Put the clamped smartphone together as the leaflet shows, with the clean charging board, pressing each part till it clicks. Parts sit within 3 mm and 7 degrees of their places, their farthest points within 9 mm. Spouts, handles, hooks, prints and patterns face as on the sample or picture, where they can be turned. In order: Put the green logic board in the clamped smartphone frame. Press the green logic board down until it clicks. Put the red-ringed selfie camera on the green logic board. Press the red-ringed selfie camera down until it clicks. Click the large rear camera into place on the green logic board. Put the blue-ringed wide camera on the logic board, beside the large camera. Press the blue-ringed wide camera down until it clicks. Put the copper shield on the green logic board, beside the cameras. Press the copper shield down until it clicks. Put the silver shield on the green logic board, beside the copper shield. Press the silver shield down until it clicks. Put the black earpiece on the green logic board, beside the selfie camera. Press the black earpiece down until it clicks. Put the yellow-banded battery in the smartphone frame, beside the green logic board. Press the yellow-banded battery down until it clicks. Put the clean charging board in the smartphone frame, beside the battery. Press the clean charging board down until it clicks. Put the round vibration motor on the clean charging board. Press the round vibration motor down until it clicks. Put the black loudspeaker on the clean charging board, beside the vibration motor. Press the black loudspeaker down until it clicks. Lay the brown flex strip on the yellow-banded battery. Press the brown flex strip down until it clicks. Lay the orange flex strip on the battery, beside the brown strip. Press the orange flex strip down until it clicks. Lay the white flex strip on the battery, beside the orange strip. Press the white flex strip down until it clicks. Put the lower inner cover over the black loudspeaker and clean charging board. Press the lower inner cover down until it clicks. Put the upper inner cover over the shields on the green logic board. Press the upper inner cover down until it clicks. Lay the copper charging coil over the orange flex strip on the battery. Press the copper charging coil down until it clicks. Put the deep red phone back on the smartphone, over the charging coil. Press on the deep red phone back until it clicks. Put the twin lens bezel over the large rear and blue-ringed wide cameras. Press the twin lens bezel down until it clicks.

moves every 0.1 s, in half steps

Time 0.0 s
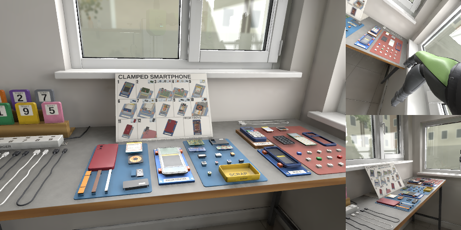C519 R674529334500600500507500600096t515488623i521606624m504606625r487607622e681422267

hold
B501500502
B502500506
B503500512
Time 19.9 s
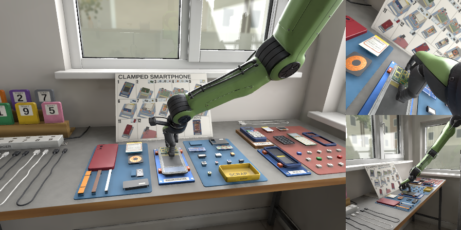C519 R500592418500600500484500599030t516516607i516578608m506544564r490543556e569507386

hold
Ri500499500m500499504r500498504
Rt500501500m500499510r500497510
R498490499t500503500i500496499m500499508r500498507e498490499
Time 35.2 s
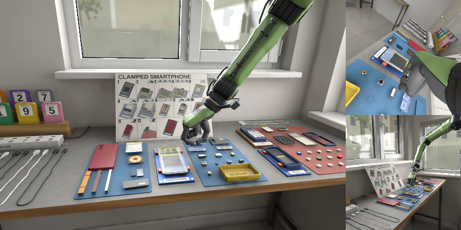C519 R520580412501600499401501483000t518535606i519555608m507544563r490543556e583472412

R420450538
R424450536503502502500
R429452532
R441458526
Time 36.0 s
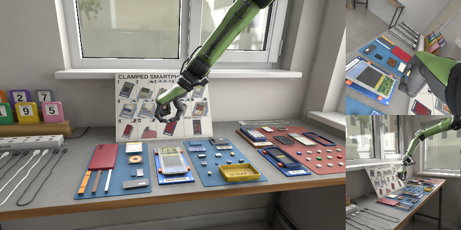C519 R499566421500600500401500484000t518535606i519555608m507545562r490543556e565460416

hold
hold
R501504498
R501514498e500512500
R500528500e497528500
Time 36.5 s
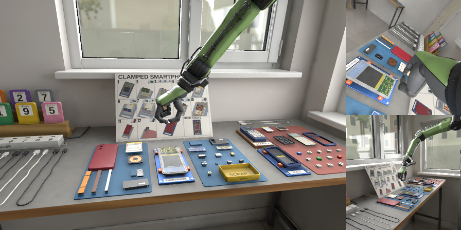C519 R499567421500600500401500484000t518535606i519555608m507545562r490543556e565461416

R500542500e503542500
R499554502e508552499
R499556502e510554497
R497552500e504548498
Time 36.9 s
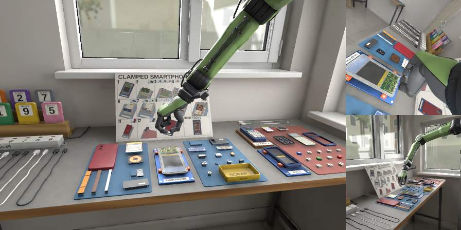C519 R499577421499600500401499485000t518535606i519555608m507545562r490543556e566472416

R497550500500498497500e503546500
R497550500e500544500
R497550500e500544500
R497544500e496540502
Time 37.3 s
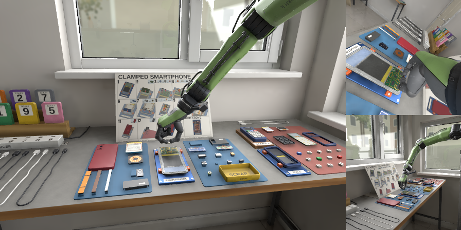C519 R499587421499600501401499484000t518535606i519555608m507545562r490543556e566482416

R497532500e489528502
hold
Rt500504498i501495497
hold
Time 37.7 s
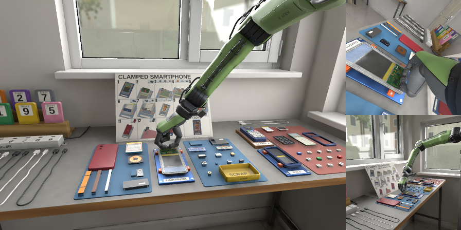C519 R499591421500600500401500484000t518536606i519556608m507545562r490543556e564485416

hold
hold
Rt500502499i500498499
Rt501500500i500499500
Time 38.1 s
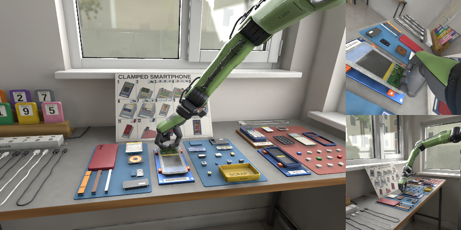C519 R499591421500600500401500484000t518536606i519556608m507545562r490543556e565485416

Rt500498500i500502500
Rt500497500i500503500
hold
Rt500499500i500503500m500499505r500498504
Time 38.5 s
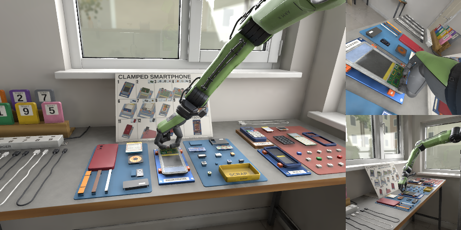C519 R499591421500600500401500484003t518533606i519558608m507545562r490543556e565485416

Rm500498507r500497506
Rm500498507r500497507
Ri499501500m500500506r500499505
Rm500501505r500500504
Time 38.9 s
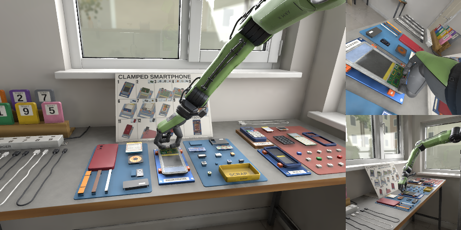C519 R499591421500600500401500484003t518533606i518560608m507543571r490540564e565485416

hold
R500496500
R500482500e500482500
R500464500e500466500
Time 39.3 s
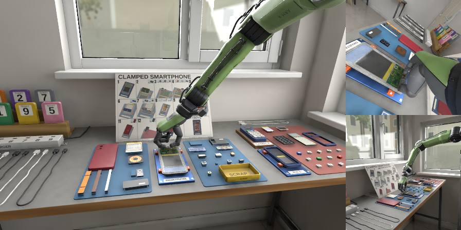C519 R499590422500600500401500484004t518533606i518561608m507544574r490540566e565484416

R501454498e499454502
R501454498e500456500
R501464498e500466500
R501482498e500482500
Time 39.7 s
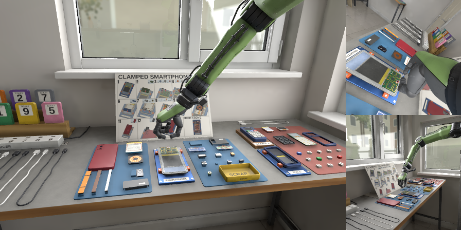C519 R499581421500600500401500484004t518533606i518561608m507544574r490540566e565475416

hold
hold
hold
hold
Rt501501501i500502501
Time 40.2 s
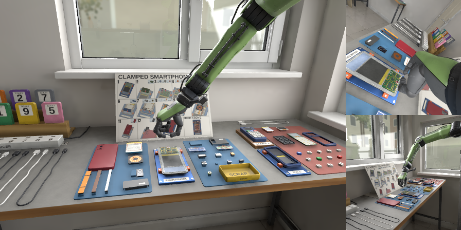C519 R499580421500600500401500484004t518533606i518561608m507544574r490540566e565474416

Rt518508503i498517508m499501512r500499504
Rt538525498i498545509m497521541r499504526
Rt543541485i504567495m495570548r496539552
Rt527551472i509560481m499601516r493592535
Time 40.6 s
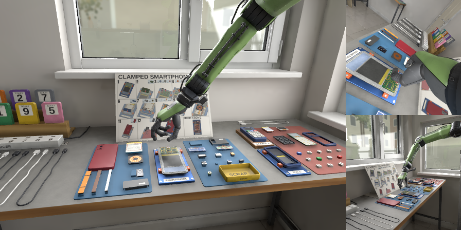C519 R499580421500600500401500484010t547548608i515594619m505553606r490540584e565474416

Rt500549469m501581488r494595504
Rt490532477i506512491r497559481
Rt494511492i502502498m501509493
Rt497495505i496483515m500486509r500499501
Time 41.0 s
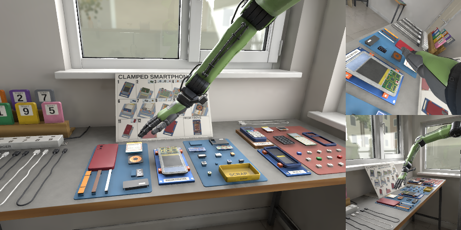C519 R499580421500600500401500484027t559603573i526642599m504648607r483639603e565474416

R500500500t495480513i491452528m499442518r501466517
Rt484467513i493421524m501407491r505418506
Rt473458504i497427509m502419457r507412469
Rt471461497i500456498m500458453r505443446
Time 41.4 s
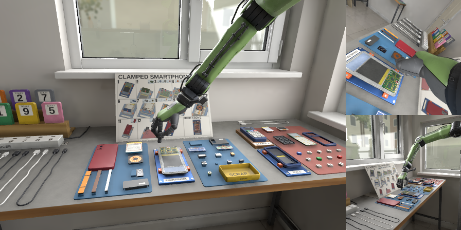C519 R499580421500600500401500484000t543571588i517565628m505554602r487558607e565474416

Rt479474493i500488498m500490477
Rt489488495i499500500
Ri500498500m501500496
R502500501t498498499i500495499
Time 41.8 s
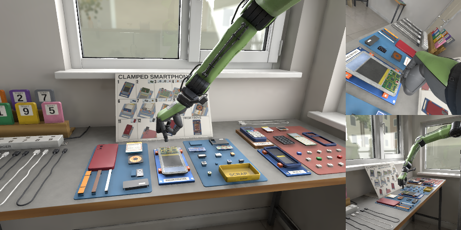C519 R499580421500600500401500484000t522546581i517552626m505544579r490540566e565474416

R505502506
R507502510
hold
hold
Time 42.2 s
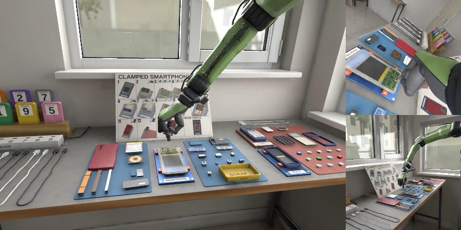C519 R500581423500600500401500484000t521544581i517547624m506544574r490540566e565475416

hold
R500502500
R500514500e500514500
R500528500e500528500
R498534499e500534500
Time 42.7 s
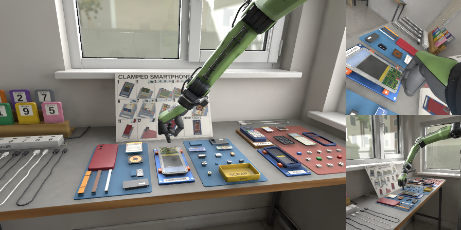C519 R500583423500600500401500484000t521544581i517547624m506544574r490540566e565478416

R498526499e500526500
hold
Ri500502501
hold
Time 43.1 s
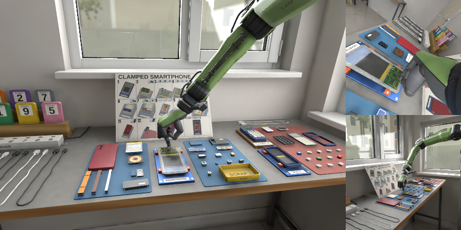C519 R500586423500600500401500484000t521543581i518545624m506544574r490540566e565481416

Ri499503501
Ri499505501
R504502501i499505502
R504494501i499504501e503492500
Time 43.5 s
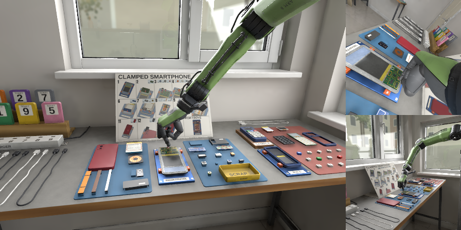C519 R500586423500600500401500484000t521544581i518546624m506544574r490540566e565481416

R504480501e503476500
R501460498e497460500
R501446498i500498500e492448501
R502440497i501497499e489444502
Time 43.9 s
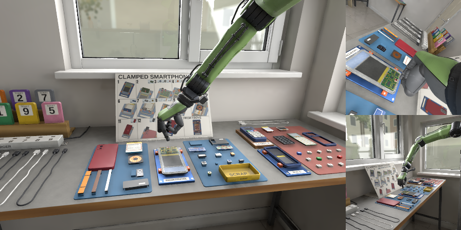C519 R500579423500600500401500483000t521544581i517549625m506544574r490540566e564473416

R504446498i500498500e494450501
R504450498i500501500e500454500
R504450498e500456500
R504450498i500500501e500456500
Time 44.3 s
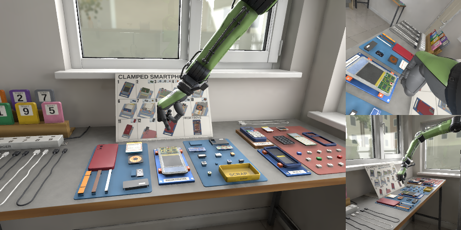C519 R500570423501600499401501483000t521544581i517547624m506544574r490540566e564462417

R504452498i500498500e503458500
R504462498i500499500e511466498
R503478500e508480499
Ri500501500
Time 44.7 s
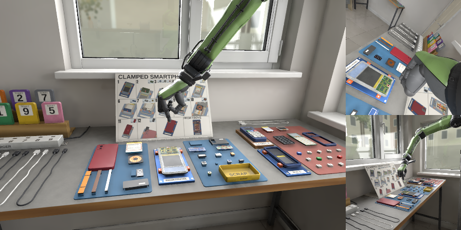C519 R500561423500600500401500484000t521544581i517547624m506544574r490540566e565455416

hold
hold
hold
Ri500502501
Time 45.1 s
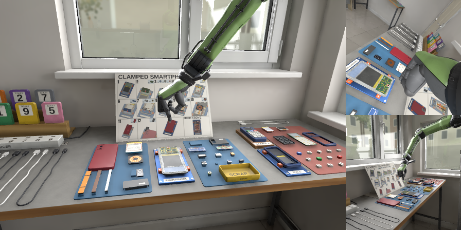C519 R500561423500600500401500484000t521543581i518545624m506544574r490540566e565455416

Rt500501503i499506502
Rt499499517i497521505
Rt497481538i497540504
Rt495452539i499549499
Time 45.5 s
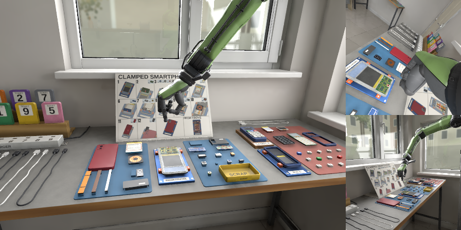C519 R500561423500600500401500484000t520541601i515568629m506544574r490540566e565455416

Rt495448522i500538495
Rt498465504
Rt499485497
hold
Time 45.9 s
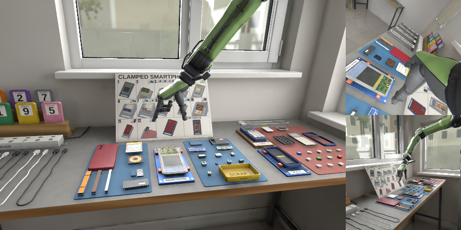C519 R500561423500600500401500484068t515490624i515602625m506544574r490540566e565455416

hold
hold
R508506493t500513502i500491501
R515512486t500517500i500488501
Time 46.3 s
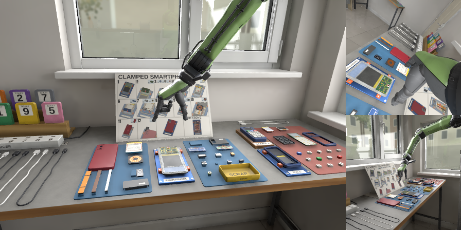C519 R500561423500600500401500484069t515489623i515602625m506544574r490540566e566456416

R523518482t500516496
R528522479t500511490i500496498
R531524475t501511484i500494489
R531524475t501510487i500490484
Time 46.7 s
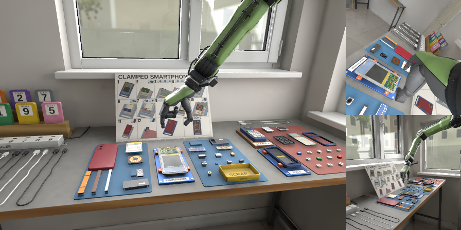C519 R506566418500600500401500484039t516512614i515587623m506544574r490540566e571459415

R531524475t501512492i501490484
R531524478t501510497i502490491
R532524477t501512499i501490497
R531522475t501508500i502489500
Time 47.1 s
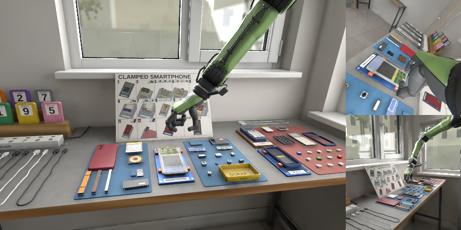C519 R513572413500600500401500484018t517525606i517572608m506544574r490540566e577464414

R532522477t499496500i500499500
R532522477t499497499i500498498m500500497r500500497
R533522475t500498500i500496500m500499500r501500500
R531522475t501502500i501496500m500500501r500500501
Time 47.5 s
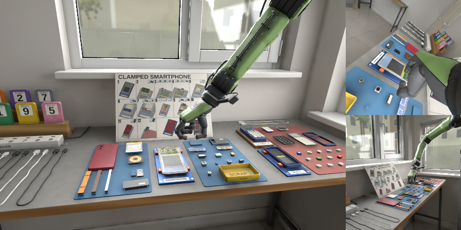C519 R520577408500600500401500484015t517525606i517567607m506543573r490540565e584468411

R532522477t501504500i500497501
R532520477t500501500
R529518477t500502499i500497499m500500498r500500499
R527516480t500499500i500499500m499500500r501500500
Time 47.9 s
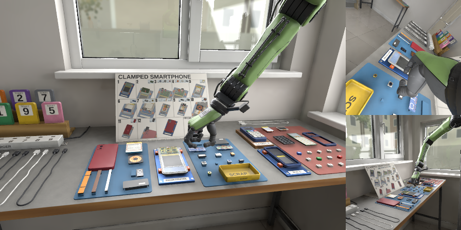C519 R527581403500600500401500484011t517528606i518564608m506544574r490540566e590473408

R522514484t500502499i500497499m500500499r500500499
R514510488t500502501i500501501m500500501r500500501
R506504495t500502500i500499500r499500500
R501500498i500501500r500500501
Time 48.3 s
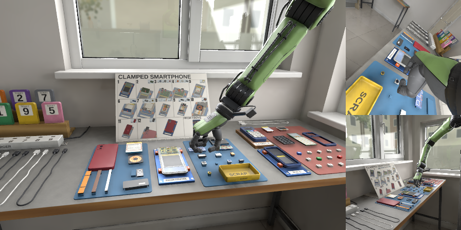C519 R530584401500600500401500484009t517530606i518563608m506543574r490540566e593475405

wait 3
R500498497r500500499
Rt500500501
hold
hold
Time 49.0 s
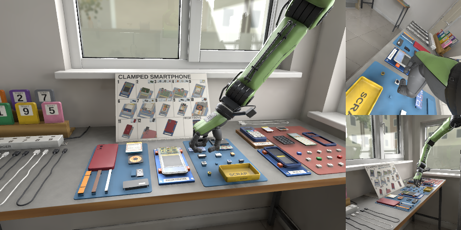C519 R530583400500600500401500484008t517530607i518564608m506543574r490540566e593474406

R500504500
R500518500e500518500
R498534499e499534502
R498546499e500546500
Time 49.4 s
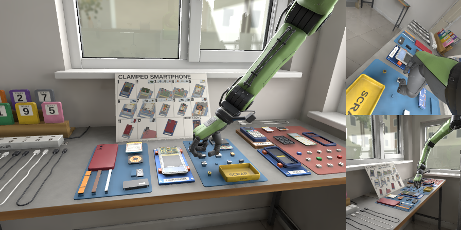C519 R530587400500600500401500484008t517530607i518564608m506543574r490540566e593478406

R497544500e499544502
R499534502e499534502
R500518500e499518502
hold
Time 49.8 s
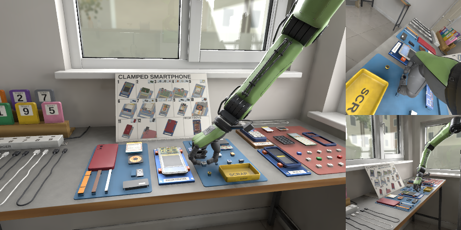C519 R530595401500600500401500484008t517530607i518564608m506543574r490540566e593486406

hold
hold
hold
Rt500505500i500495501
hold
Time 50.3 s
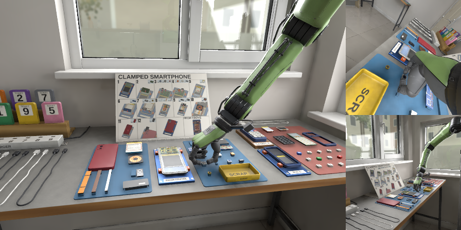C519 R530595401500600500401500484005t517533607i518562608m506543574r490540566e593486406

Ri500495500
Rt500500499i500499499
Ri501497498m500500499
Rt501501498i501496497m500500497r500500497
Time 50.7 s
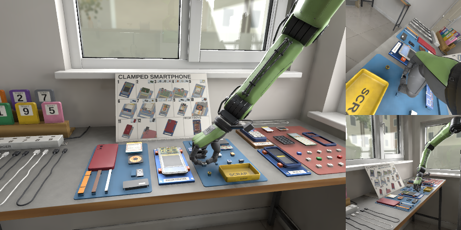C519 R530594400500600500401500484003t517533606i518559608m506543573r490540566e593486406

Ri501496498
Rt501503499i501496499m500500497r500500497
Rt500504498i500495498m500500497r500500497
Rm500500497
